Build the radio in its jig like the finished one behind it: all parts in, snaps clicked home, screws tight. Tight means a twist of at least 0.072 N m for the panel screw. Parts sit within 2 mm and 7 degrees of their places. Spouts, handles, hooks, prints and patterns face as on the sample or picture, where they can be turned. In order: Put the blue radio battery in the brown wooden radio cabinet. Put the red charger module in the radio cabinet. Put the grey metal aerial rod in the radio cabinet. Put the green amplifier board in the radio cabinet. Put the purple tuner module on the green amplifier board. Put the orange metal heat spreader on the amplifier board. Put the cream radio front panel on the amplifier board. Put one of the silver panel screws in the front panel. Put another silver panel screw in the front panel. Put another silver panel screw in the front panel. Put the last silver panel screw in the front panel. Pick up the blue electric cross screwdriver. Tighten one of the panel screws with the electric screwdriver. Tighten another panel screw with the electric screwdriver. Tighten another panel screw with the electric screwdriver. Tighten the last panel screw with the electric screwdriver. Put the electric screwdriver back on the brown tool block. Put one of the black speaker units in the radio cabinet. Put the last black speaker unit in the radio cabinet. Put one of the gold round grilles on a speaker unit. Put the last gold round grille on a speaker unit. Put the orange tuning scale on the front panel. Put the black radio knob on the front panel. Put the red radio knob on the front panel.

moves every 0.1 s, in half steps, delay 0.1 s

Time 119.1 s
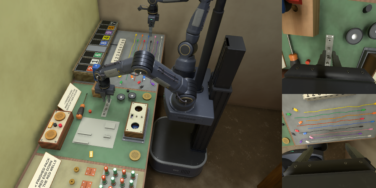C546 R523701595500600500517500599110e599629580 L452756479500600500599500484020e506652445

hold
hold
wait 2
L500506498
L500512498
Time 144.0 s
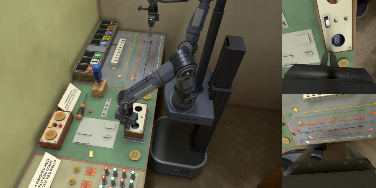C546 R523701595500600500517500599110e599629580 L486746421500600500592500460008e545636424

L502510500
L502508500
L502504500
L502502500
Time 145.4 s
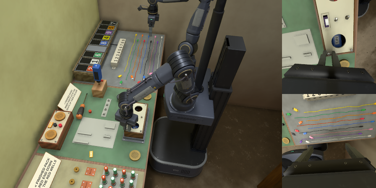C546 R523701595500600500517500599110e599629580 L486749421500600500592500460017e543636423

L502486500
L500482500
L500482500
L502488500
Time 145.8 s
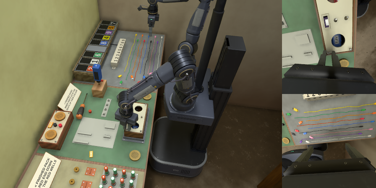C546 R523701595500600500517500599110e599629580 L486747421500600500592500460018e544636424

hold
L502498500
hold
L502498502500500500540
L497494510500500500540
L490488521500498502540
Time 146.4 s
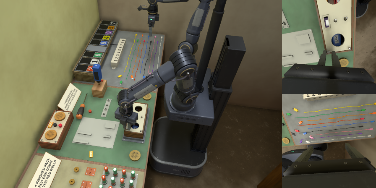C546 R523701595500600500517500599110e599629580 L486745422500600500592500460018e545635424

L478478540500496502540
L468466559500496500540
L461460573500496500532
L456456580500494500500
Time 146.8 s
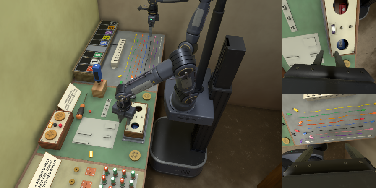C546 R523701595500600500517500599110e599629580 L481741430500600500593500462044e544635425

L456456580500492500500
L454456582500492500500
L454454584500494500500
L456456584500494500500
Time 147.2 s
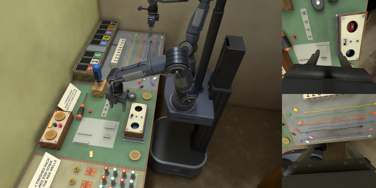C546 R523701595500600500517500599110e599629580 L470730449500600500595500468062e536636429

L456456584502494500500
L456456582502494500500
L454456580500494500500
L454456584500494502500
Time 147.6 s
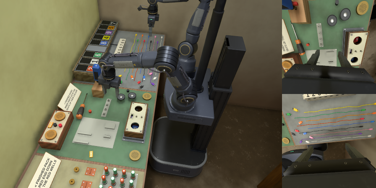C546 R523701595500600500517500599110e599629580 L460721467500600500596500472062e526639435

L456458582500492502500
L456458584500492500500
L454460582500494500500
L454460582502494500500
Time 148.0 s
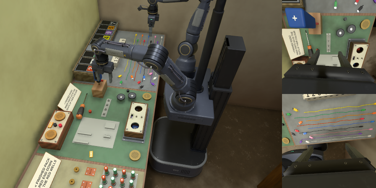C546 R523701595500600500517500599110e599629580 L450712485500600500597500477062e515644447

L456462578502494500500
L459466576500494502500
L466474561500494502500
L476482544
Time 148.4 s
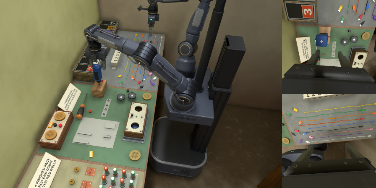C546 R523701595500600500517500599110e599629580 L441704502500600500598500481062e506651461

L483490529
L490496517500498500500
L497498508
L500500504
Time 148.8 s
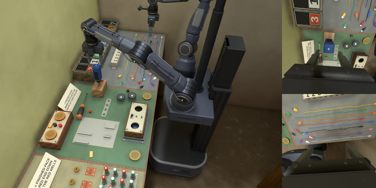C546 R523701595500600500517500599110e599629580 L437703508500600500599500483062e503654466

hold
hold
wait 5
L502498496
hold
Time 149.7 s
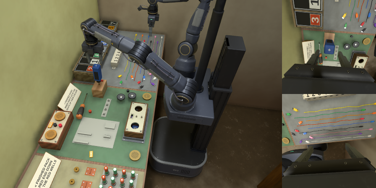C546 R523701595500600500517500599110e599629580 L437703509500600500599500483062e503654467

hold
hold
L504516498500502500500
L506534499
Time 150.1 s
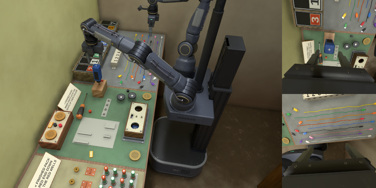C546 R523701595500600500517500599110e599629580 L437703508500600500599500483062e503654466

L504554498
L502562498
L502560498
L502544498
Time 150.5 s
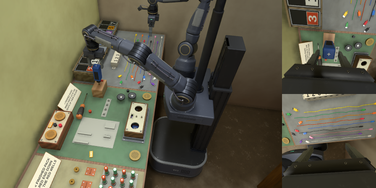C546 R523701595500600500517500599110e599629580 L437713508500600500598500483062e502655464

L502528498
L500518498
L502510498
hold
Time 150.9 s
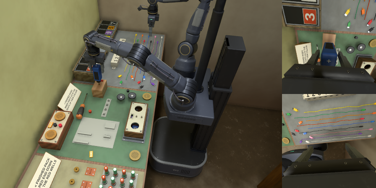C546 R523701595500600500517500599110e599629580 L437721508500600500598500483062e501656463

L502500500
hold
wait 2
L502498498500502500460
L502498498500502500460
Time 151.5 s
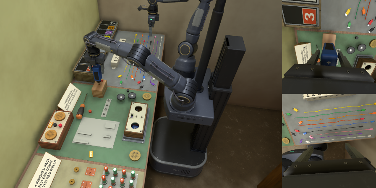C546 R523701595500600500517500599110e599629580 L437722508500600500598500482062e501656463

L502498498500500502460
hold
hold
L502498498502500500460
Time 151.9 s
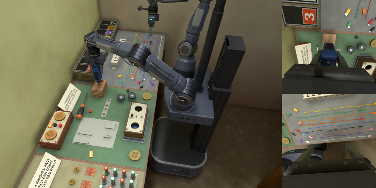C546 R523701595500600500517500599110e599629580 L437722508499600500598501482042e501655463

L502500498502500500490
L502500500500500500490
L502496500500500500490
L502492498
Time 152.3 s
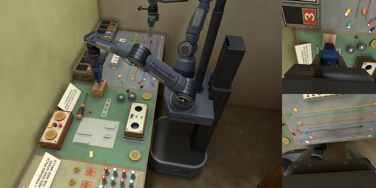C546 R523701595500600500517500599110e599629580 L437721508499600500598500482042e501655463

L502474498
L502446498
L502424500500500500500
L502414498
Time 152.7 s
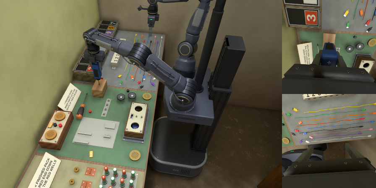C546 R523701595500600500517500599110e599629580 L437714508500600500598500482042e502654463

L507426491
L515446473
L529464451
L541474428
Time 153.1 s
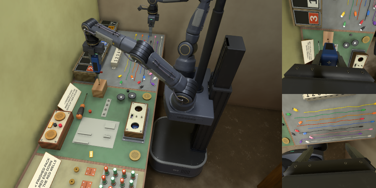C546 R523701595500600500517500599110e599629580 L439701505500600500598500482042e505652464

L550482414
L553486411
L553490411
L553492407
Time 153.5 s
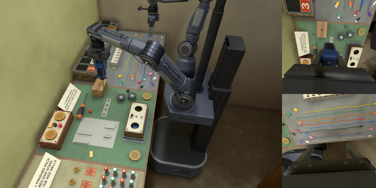C546 R523701595500600500517500599110e599629580 L451698484500600500598501482042e519640446

L553494411
L553496409
L553498409500498500500
L553498411
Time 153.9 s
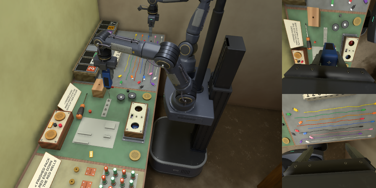C546 R523701595500600500517500599110e599629580 L460697467500600500598501482042e531636437

L553500407
L553500411
L553502411
L553504409
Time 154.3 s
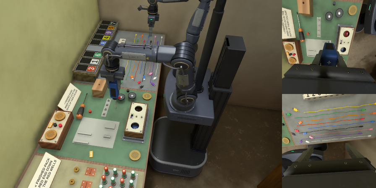C546 R523701595500600500517500599110e599629580 L473698445499600500599501483042e550632430

L551504412
L550506414
L545508428
L536508443
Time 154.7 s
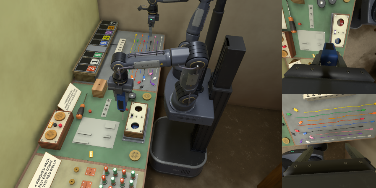C546 R523701595500600500517500599110e599629580 L483701427500600501599501483042e561630430

L522506464
L514504477
L509504487
L505502494
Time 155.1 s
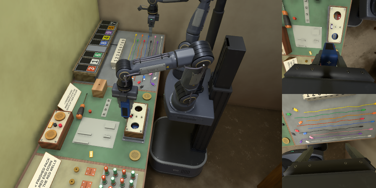C546 R523701595500600500517500599110e599629580 L486702421500600500599500483042e563630431

hold
L502498500
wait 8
L502496502
hold
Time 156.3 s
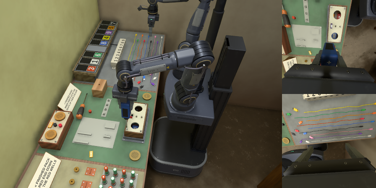C546 R523701595500600500517500599110e599629580 L486703421500600500599500483042e563630431

hold
hold
L502502502
L500506502498500498500
L500508502
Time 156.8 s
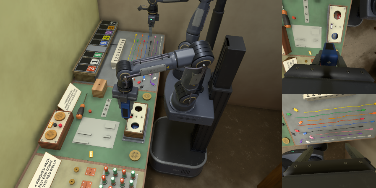C546 R523701595500600500517500599110e599629580 L486704422500600500599500483042e562630430

L502508500
L504508500
L502506500
L502506500
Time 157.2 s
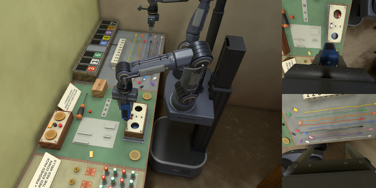C546 R523701595500600500517500599110e599629580 L486705422501600499599499483042e562630430

L502508500
hold
L502510500
hold
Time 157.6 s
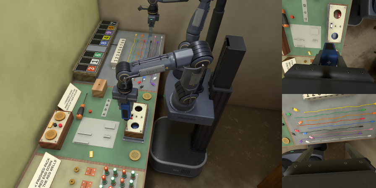C546 R523701595500600500517500599110e599629580 L486705422501600499599499483042e562630430

hold
hold
hold
L502510500
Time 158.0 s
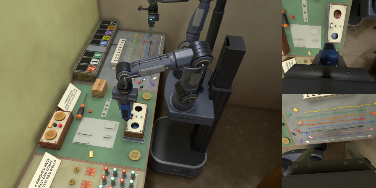C546 R523701595500600500517500599110e599629580 L486705422501600499599499483042e562630430

hold
hold
L502510500502500500500
hold
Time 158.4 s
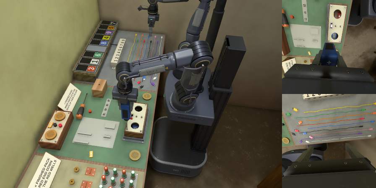C546 R523701595500600500517500599110e599629580 L486706422500600499599499483042e562630430

hold
hold
L500510502
hold
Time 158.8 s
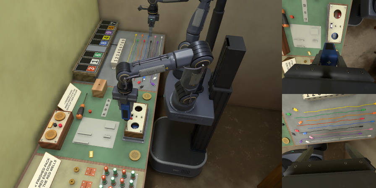C546 R523701595500600500517500599110e599629580 L486706422500600499599499483042e562630430

hold
L502510500
hold
hold
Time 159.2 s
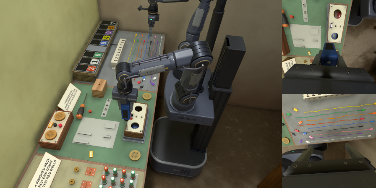C546 R523701595500600500517500599110e599629580 L486706422501600499599499483042e561630430

hold
hold
hold
L500510500
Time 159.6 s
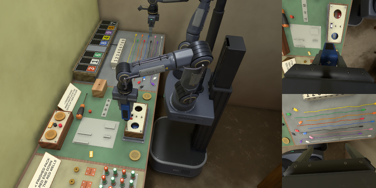C546 R523701595500600500517500599110e599629580 L486706422500600499599499483042e562630430

hold
hold
L502510500
hold
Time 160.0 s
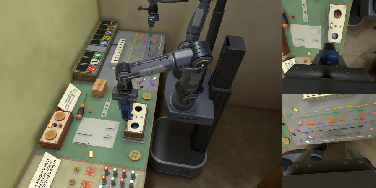C546 R523701595500600500517500599110e599629580 L486706422501600499599499483042e561630430

hold
hold
hold
hold
